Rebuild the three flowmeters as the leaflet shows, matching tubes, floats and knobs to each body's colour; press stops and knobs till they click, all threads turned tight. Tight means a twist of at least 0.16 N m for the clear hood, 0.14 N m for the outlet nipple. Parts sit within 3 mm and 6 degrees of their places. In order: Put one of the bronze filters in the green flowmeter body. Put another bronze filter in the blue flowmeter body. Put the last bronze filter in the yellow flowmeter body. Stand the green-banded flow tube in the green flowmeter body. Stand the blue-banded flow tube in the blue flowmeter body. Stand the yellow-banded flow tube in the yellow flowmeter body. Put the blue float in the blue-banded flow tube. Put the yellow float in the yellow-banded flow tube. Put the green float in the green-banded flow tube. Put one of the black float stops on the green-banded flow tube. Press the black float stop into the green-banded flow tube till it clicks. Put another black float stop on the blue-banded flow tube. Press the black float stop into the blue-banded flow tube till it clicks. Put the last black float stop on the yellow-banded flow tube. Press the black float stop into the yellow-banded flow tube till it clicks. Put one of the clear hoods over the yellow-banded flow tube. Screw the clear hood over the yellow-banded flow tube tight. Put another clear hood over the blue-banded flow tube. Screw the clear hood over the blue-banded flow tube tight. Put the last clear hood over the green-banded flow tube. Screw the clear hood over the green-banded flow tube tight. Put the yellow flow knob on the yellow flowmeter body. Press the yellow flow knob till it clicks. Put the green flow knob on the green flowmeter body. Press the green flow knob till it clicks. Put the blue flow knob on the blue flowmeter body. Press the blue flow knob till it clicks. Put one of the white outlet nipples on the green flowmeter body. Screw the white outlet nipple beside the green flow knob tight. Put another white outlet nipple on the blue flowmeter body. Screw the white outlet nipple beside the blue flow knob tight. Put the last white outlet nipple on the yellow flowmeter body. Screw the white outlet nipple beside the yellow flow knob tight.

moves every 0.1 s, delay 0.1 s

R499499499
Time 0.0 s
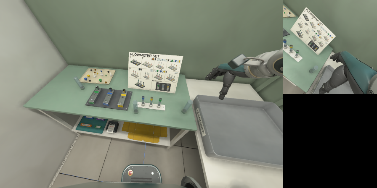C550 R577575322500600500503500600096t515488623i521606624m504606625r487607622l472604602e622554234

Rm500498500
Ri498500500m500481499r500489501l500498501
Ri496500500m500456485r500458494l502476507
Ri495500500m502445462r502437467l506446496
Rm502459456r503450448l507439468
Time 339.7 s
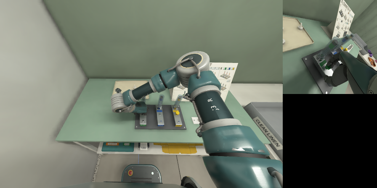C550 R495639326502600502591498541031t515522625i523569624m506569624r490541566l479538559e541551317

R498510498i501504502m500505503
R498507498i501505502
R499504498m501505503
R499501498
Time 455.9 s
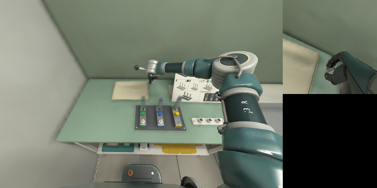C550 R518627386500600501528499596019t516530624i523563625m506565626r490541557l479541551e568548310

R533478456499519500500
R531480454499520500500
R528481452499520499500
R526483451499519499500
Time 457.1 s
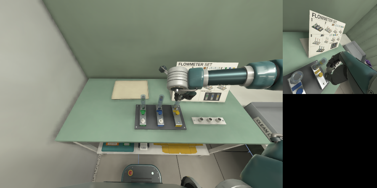C550 R551607327499600502589500545019t516530624i524563625m506565626r490542556l478542551e599533285

R514540465499516500500e506520499
R509546476499514500500
R504545485499512500500
R502541492499510500500t500515495m500490496r500501499
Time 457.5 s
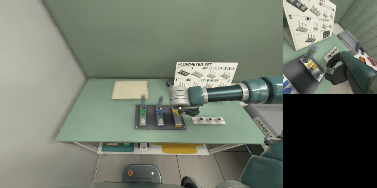C550 R556624315500600501597500525019t516530624i524563625m506565626r490542556l478542551e602541284

R500533496500507500500
R499526497500504500500
R499517498
R499510499
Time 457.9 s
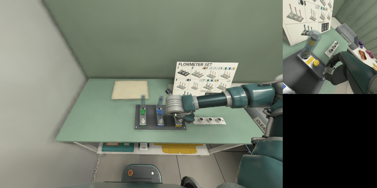C550 R557637313500600501599500516019t515530624i523563625m506565626r490543556l478542551e600549288

R499504499
hold
hold
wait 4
R499501499500500499500
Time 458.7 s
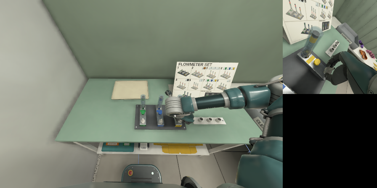C550 R557639313500600501599500516019t515530624i523563625m506565626r490543556l478542551e600551289

R498502499499501499500
R497503499498500499500
R497503499498500499500
R498503498
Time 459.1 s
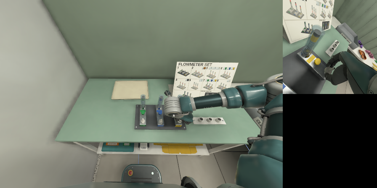C550 R556640313501600499599500516019t515530624i523563625m506565626r490543556l478542551e599551290

R499504499
R499504499
R499505499
R499504499
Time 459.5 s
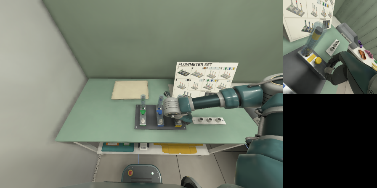C550 R556642313501600498599499516019t515530624i523563625m506565626r490543556l478542551e598552291

R499505499
hold
hold
hold
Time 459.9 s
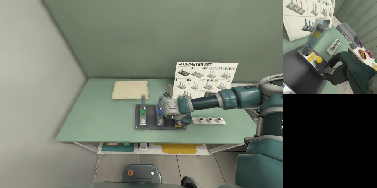C550 R556643313501600498599499516019t515530624i523563625m506565626r490543556l478542551e597554292

R499500499501505500500
R499500498502513500500e498501502
R499500498501529500500t502515496
R499500499500544500500
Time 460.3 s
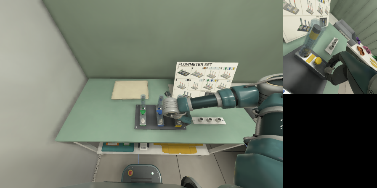C550 R557643313501600500600499503019t514530624i524563625m506565625r490543556l478542551e597554292

R498500498500552500500
R498500498501553500500e501509499
R498500498501553500500
R498500499500553500500
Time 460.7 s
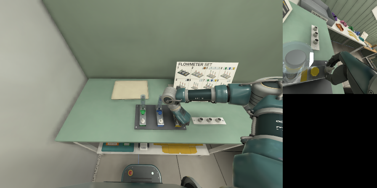C550 R557643312501600500577499436019t516531624i524564625m506565625r490543556l478542551e596558293

R497500499500554501500
R497500499501554501500e515504484
R497500499501553501500
R497500499501553500500
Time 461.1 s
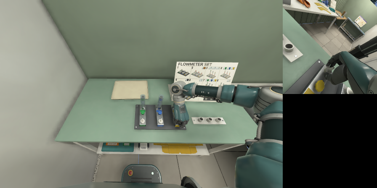C550 R556643312501600500511499401019t517531624i524564625m506565625r490543556l478542551e600560288

R497500499500554500500
R497500499501554501500
R497500499501554501500
R496499499501553500500t498512497i499494499m500494498e522496461
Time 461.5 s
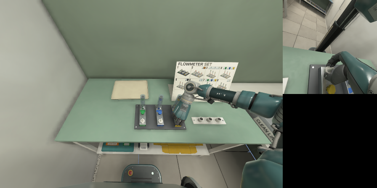C550 R556643312501600499439500420019t518530624i524563625m506564625r490543556l478542551e608562277

R496500500501553500500t499504499i500498500m500498499
R496500500502550500500t500501500i500501500m500501500
R497499500501533501500t500500499i500503500m500503501
R498499499501513501500t501501500i500503500m500504501
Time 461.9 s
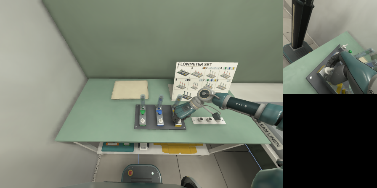C550 R556643313501600499402501480022t517526625i524564625m506563625r490543556l478542551e616561262

Rt501501499i500503500m500504500
Rt501498500i500506500m500506500r500499501l500499501
R499500498t499498499i500505500r500499502l500498504
R499500498501490500500t499498499r500498506l500499503
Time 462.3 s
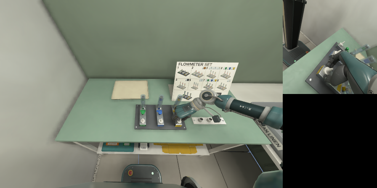C550 R556643313500600499401500485031t517523625i524569625m507569625r490542557l478541552e618560258

R499500499500469500500t498499499r500499504l501499505
R499500500500452500500t499500500r500497504l501499504
R499500500500446500500r500498503l501499504
R499500499500445500500r500499503l500500502e477500542
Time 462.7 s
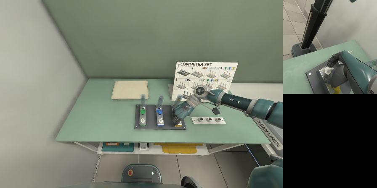C550 R556644313500600500419500442034t515522624i524571625m507571625r490539562l479539557e614562267

R499499499500444499500l500500502
R499499499500444499500l500500501
R500499499500444499500r500501501
R500499499500444499500r500501501e479495526
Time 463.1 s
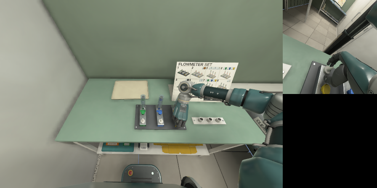C550 R556644312500600500483500401034t516522624i524571625m507571625r490539565l479539559e605562282

R500499499500444499500r500501501
R499499499500444499500
R499500499500444500500e487494513
R499500500500444500500
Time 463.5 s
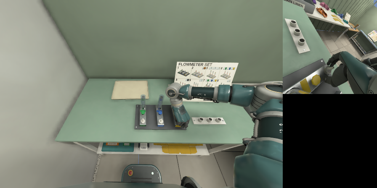C550 R556644312500600500558500419034t516522624i524571625m507571626r490540566l479539560e598560291

R499499500500445499500
R499499499500445499500e500490500
R499499499500445500500
R499499499500445500500t499505500i500495500m500495500
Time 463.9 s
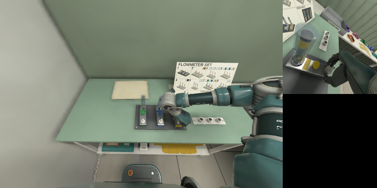C550 R557644313500600499599500485034t516522624i524571625m507571625r490540566l479539560e596557293

R499500498500445500500e521496478
R498500498500452500500i500495500m500494500e526505471
R499500498500466500500t500504500i500495500m500497500e524511471
R499500500501480500500t500504500i500495500m500500499
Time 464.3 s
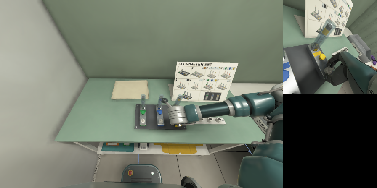C550 R556644312500600499584500554024t515527624i524566625m507567626r490540566l479539560e603555285

Rt500501500i499500500
Rt501505499i499498499m500496499
R499500499500500500500t501511497i499496498m500493498r500500497l500500498e503502497
Rt502515496i499493498m499491498l501500497e503502497
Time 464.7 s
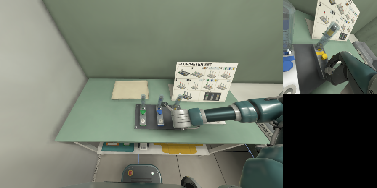C550 R556644313501600500577500563021t515529624i524564625m507566625r490540566l479539560e607556281

Rr500500497
R499500499500511500500t501515496m499491498r500500497l501501497
R499500499500532500500i499494499m500491497r500500497
R499500499500549500500r500500497l500500498
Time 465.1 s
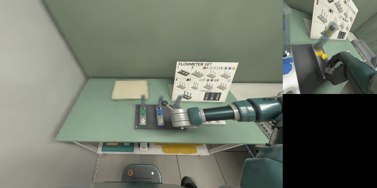C550 R556643313500600500583500555019t515530624i523562625m506565626r490540561l479540556e606557281

R499500499500556499500i499494498r500500497l500500498
R499500498500557499500e487513514
R498500498500558500500r500501498l500501498e487502513
R498500498500558500500
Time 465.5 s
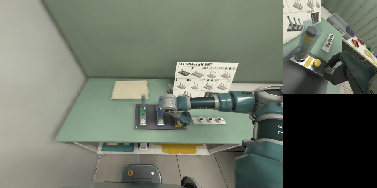C550 R557644312501600500598499480019t515530624i524563625m506565626r491540558l479540553e599563289

R498499498500557500500
R498500498500557500500t499513496i499493498r499501499l500501499e505507494
R497500498500557500500
R497499498501557501500
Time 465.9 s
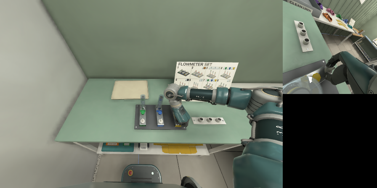C550 R557644312501600499552499414019t516530624i524563625m506565626r490541557l478541552e598564290

R497499499501557501500r500501499
R496499499501557501500
R496499499501557500500
R496499499501557500500
